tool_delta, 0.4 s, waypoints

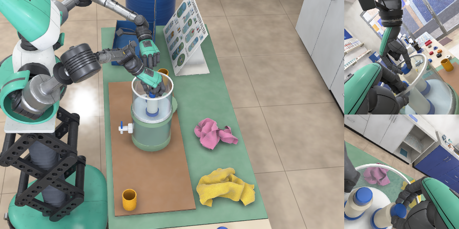R -14 1208 1266, 1 100 1, 100 -1 -7, 21, tips 17 29 124, 23 65 125, 5 65 125, -10 43 56, -22 42 51. L -38 1209 1385, 13 88 -46, -24 48 85, 0, tips 15 -41 123, 23 -53 126, 6 -54 125, -10 -43 56, -22 -42 51. Base. Camera 1536, 4 72 69, 100 -5 0

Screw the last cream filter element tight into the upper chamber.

R500500500500500541485t502530487i498483494m501484493r500500500l500500500 L500500500501500500500t507465480i495522489m498521487r500500500l501501501 B500500500
